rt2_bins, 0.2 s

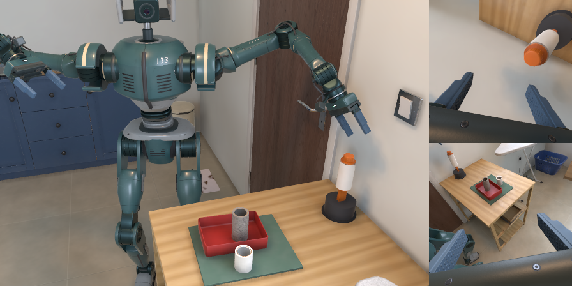R 336 -267 457, 35 75 -56, 93 -36 10, 110. L 341 705 328, 32 52 -79, -83 -24 -50, 83. Base. Camera 1453 278 859, -89 -2 -46, -2 100 0

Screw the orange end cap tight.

1 128 128 128 128 128 128 0 128 128 128 128 128 128 63 128 128 128
